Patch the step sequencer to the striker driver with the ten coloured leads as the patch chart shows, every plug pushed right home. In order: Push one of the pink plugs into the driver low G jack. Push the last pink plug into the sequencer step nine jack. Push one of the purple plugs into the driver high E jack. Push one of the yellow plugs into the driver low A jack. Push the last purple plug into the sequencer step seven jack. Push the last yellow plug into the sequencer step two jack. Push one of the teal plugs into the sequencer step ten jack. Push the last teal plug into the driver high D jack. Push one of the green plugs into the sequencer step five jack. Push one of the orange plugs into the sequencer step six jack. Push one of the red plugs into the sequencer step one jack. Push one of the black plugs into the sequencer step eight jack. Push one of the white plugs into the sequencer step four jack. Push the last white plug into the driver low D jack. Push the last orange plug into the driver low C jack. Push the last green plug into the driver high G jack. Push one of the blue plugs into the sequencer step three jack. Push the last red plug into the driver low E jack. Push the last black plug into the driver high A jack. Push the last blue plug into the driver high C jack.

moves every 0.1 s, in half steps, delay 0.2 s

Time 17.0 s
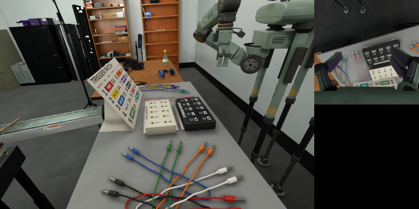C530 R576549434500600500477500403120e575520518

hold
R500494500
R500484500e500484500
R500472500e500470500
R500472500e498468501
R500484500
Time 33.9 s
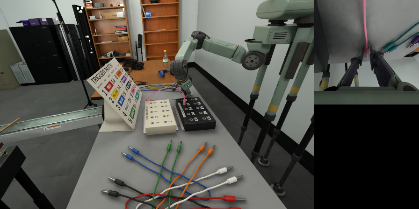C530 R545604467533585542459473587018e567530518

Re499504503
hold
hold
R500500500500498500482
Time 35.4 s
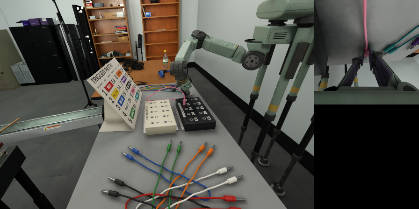C530 R545605467532585542458473587013e567529518

R498426496494504522500
R498428494492506529500
R494434490490506534500e537472533
R490440487489508537500e531488533
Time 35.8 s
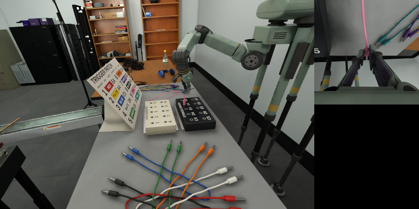C530 R544592467525588539462472588013e572521520

R486446482488508535500e523494525
R482446477490508534500e513500516
R477446470489508537500e507500508
R471450466489506537500e504494500
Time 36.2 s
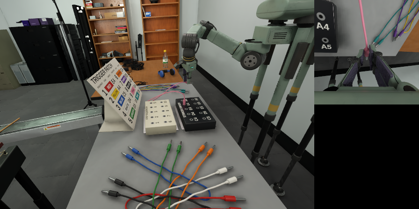C530 R543579464504595532474470592013e579516526

R466452460489506537500e493502492
R462456455489508537500e485506484
R458464450489508537500e487496477
R455466447489506537500e489488472
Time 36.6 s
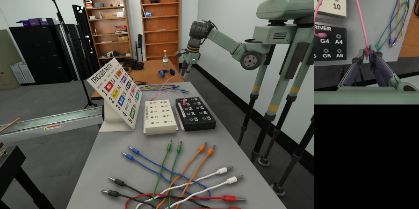C530 R537568457480595526486471595013e580516526

R451472444490506539500e475506469
R448478441490508539500e467516466
R447488439489508537500e472508462
R448494441489506537500e478502461
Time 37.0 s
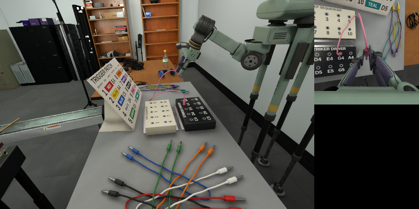C530 R528561447458588521498476597013e576515521

R451502444490506539500e468524463
R455510447490506539500e464534465
R459522452490506539500e469528465
R466530458489506537500
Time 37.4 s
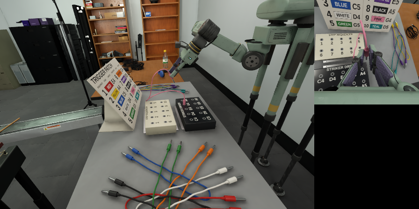C530 R516559434435574518510485598013e568520511

R470542463487506538500
R474554467489506537500
R482564477493504526500
R490568487496502517500
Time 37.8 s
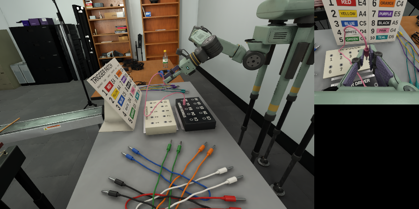C530 R509565426420558517517494598013e564523506

R494556496
R499540498
R500520500
hold
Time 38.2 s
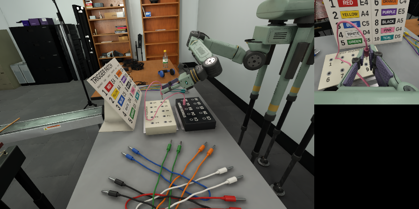C530 R506578423413547517520500598013e559530500

R500502500
R500502500
hold
hold
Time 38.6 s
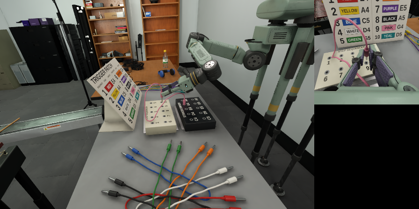C530 R506579423413547517519500598013e559531500

hold
R500512500498502501500
R502524499
R502532499498502501500
R502528499
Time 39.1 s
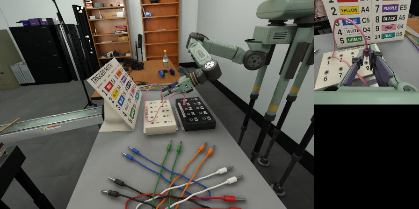C530 R506581423413547518520501598013e558532500

R500528500
R500526500499500498500
R500520500497500488500
R500512500495500476500
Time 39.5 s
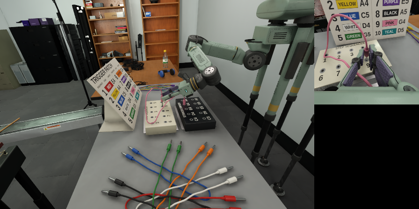C530 R506587423413547518521501598013e558535499

R500508500495500465500
R498510501493498462500
R498508501493498462500e506502519
R498506501494500464500
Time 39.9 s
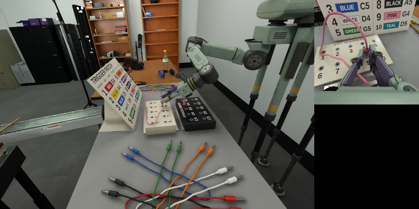C530 R506589423423561516521501598013e558537502

R500512500497500476500
R500522500
R501530502
R501536502
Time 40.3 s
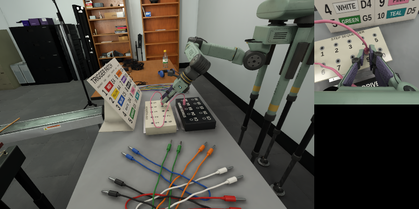C530 R506589423435575513521501598013e558537504

R498528501
R498524501
hold
hold
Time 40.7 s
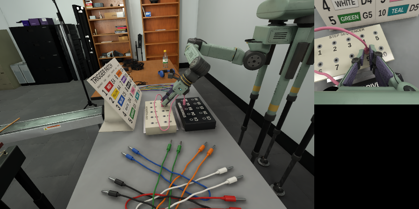C530 R506592423435575513521501598013e558539504

R501512502500500496500
R501500502499500498510
R501498502500500500507
hold
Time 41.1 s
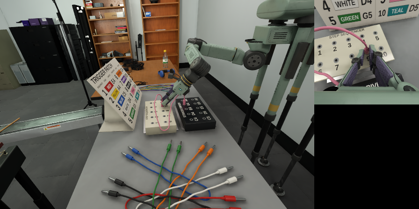C530 R506592423434574513521501598013e558539504

hold
R502498499
R510488498
R522474495
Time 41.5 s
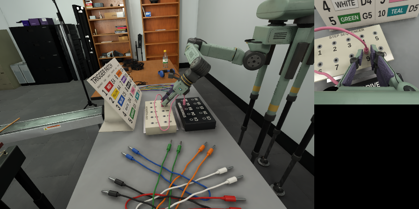C530 R506592423434574513521501598020e558538504

R536458494
R543450494
R541446494
R533442497501500497500
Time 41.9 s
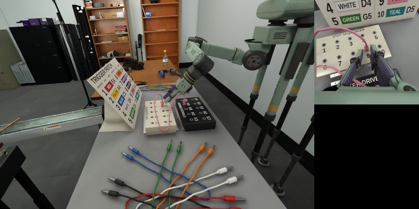C530 R511586422434574513521502598020e559534504

R528424506503498490500
R522408523505496481525
R517410547510492466500
R510424572515488453500
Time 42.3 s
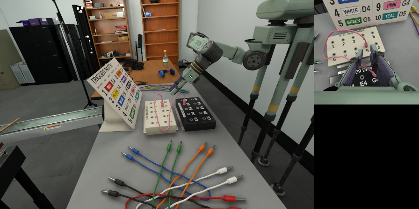C530 R517575421436576513520500598020e561529504

R507446592516486448500
R506468605515486451500e529486551
R507488614514488455500e536484557
R507502618514490460473
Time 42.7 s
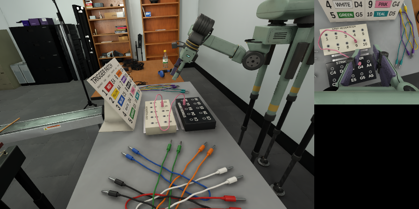C530 R521558437462591516509487599043e568523514

R505516614512490465500e537496554
R506524616510490466500e541492553
R506530612511492468500
R508538609511492469500e529500540
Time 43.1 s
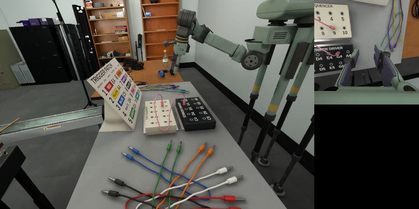C530 R523558457484597520498479598038e573522522

R506548605511492469500e529498534
R505554604511492468500e520508529
R506560595511490468500e511510517
R504568591512490465500e504508509
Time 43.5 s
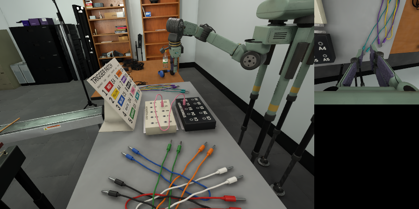C530 R525566480505596526487474596018e581521531

R503578581512490465500e492516501
R501586566510490466500e483514490
R501584545508492477500e484518492
R502574527506496487500e486524497
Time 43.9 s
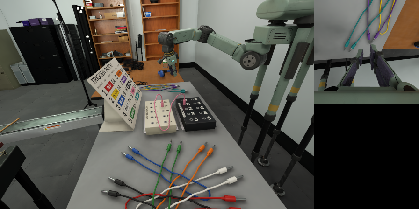C530 R526580499526591534474473593018e582524534

R502554510
R499538503
R499520498
R500508500
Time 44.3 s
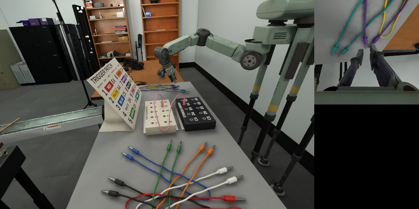C530 R527595505536585538467474591018e579529533

hold
R500500500
hold
hold
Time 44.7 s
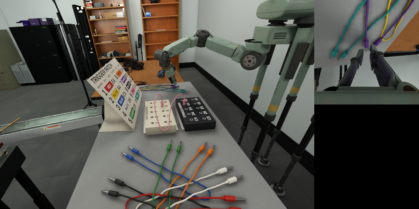C530 R527597505535586538467474591018e578530533

hold
R496500510500516500500e498496496
R491500521502532499500e498484490
R488500524502542499500e495488489
R489500520500540500500
R490500519500540500500
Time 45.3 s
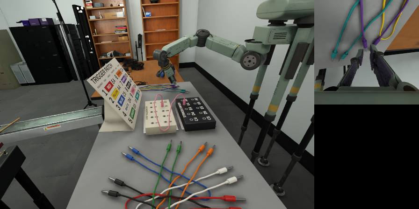C530 R526597507539585534477473594018e578529532

R491500521500542500500
R491500521499542498500
R494500522499538498500
R493500520500530500500
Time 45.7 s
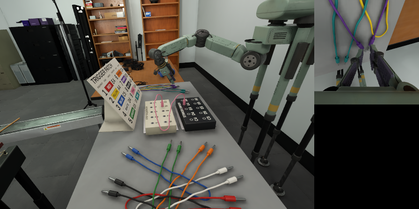C530 R524597512548585521506473596018e577530532

R494500517500520500500
R496500510
hold
hold
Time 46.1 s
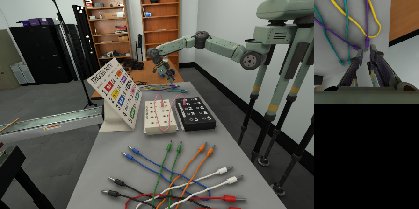C530 R522597516552585509527474592018e577532533

hold
hold
R512514502501498502500
R522528502
R521532504500498500500
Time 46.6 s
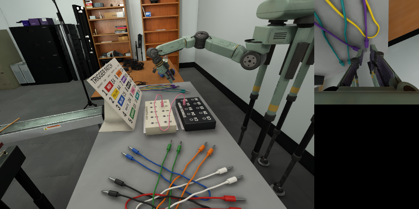C530 R522597516552585509527473593018e577532533

R509528507
R502522506
R500518504
R502512504
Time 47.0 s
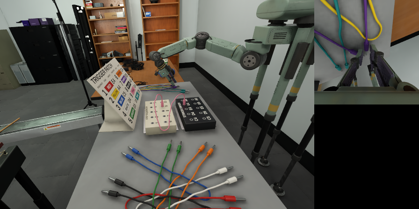C530 R526604517552585510526473593018e579534536

R499506503
R489502505
R481500506
R484502504
